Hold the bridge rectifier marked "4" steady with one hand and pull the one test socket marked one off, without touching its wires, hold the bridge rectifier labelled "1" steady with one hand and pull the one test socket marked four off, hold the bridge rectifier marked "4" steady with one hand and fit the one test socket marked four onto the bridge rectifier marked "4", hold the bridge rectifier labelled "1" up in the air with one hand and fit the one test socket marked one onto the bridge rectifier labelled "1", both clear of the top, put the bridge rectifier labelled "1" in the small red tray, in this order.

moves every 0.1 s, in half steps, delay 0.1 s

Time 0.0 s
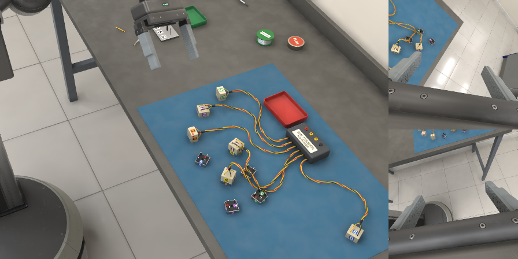C548 R390684395567568530542499409110e287659361 L497683459534566433435465433110e487652563

hold
R500506500 L500506500
R500520500e500518500 L500520500e500520500
R500536500e500536500 L500536500e500536500
R500548500e500548500 L500548500e500548500
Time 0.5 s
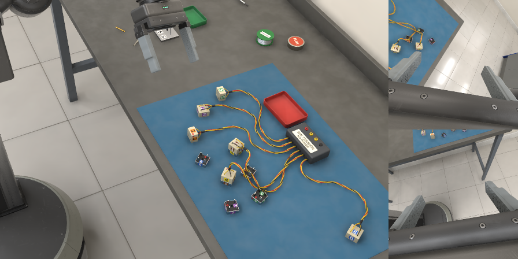C548 R390688395567568530542499409110e286663361 L497688459534566433435465433110e488656563

R500548500e500548500 L500548500e502550500
R500548500e500548500 L500546500e500548500
R500536500e500540502 L500536500e496536502
R500516500 L500518500
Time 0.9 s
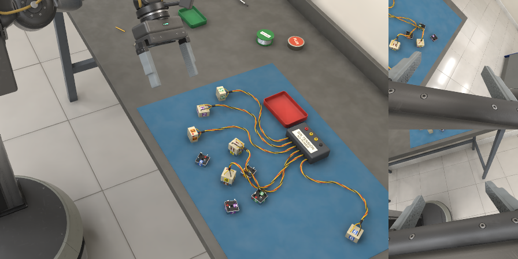C548 R390697394567567530542499409110e286672361 L497697459534566433435465433110e488666563

hold
hold
hold
R500502500
